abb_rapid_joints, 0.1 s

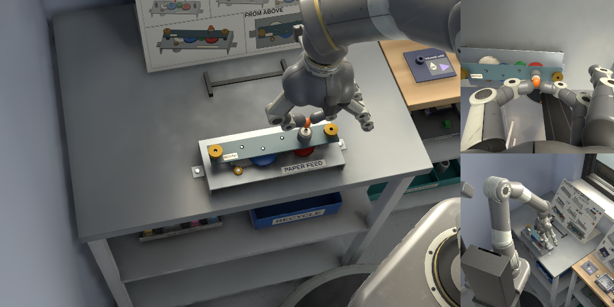R joints -41 17 -55 134 9 44 81, 422 -75 109, -1 -4 -100, -53 -85 3, 7, tips 0 -18 158, 30 101 173, 0 13 160, -30 101 173. Torso joints 683. Base. Camera 144 446 1004, 32 -37 -87, -71 -70 4
MoveAbsJ [-41.1,17.4,-55.5,134.0,8.7,43.7,81.0], vmax, fine, tool0;
g_MoveTo 7.2;
Set_thumb [0.0,-17.6,158.2];
Set_index [30.3,101.2,173.1];
Set_middle [0.0,12.9,160.3];
Set_ring [-30.3,101.3,173.0];
Set_torso [682.6];
Set_base [0.0,0.0,0.0];

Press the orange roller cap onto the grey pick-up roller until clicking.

MoveAbsJ [-42.3,16.7,-56.3,134.5,7.4,44.2,82.1], vmax, fine, tool0;
g_MoveTo 0.0;
Set_thumb [0.0,-13.8,156.0];
Set_index [30.3,100.7,173.3];
Set_middle [0.0,8.5,157.6];
Set_ring [-30.3,100.8,173.2];
